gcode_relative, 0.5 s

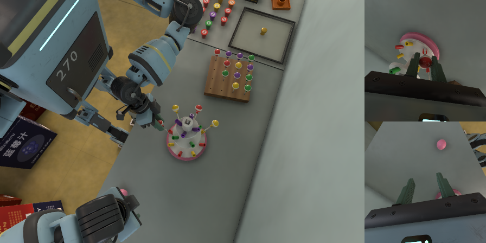R 411 -345 1008, 0 -1 -100, -87 49 0, 50. L 365 -57 901, 47 -7 -88, -39 88 -28, 25. Base. Camera 532 -232 1609, -13 29 -95, 93 37 -1

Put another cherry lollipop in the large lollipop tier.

T2 G91 G1 X0.0 Y0.0 Z0.0 A0.0 B0.0 C0.0 S47.3
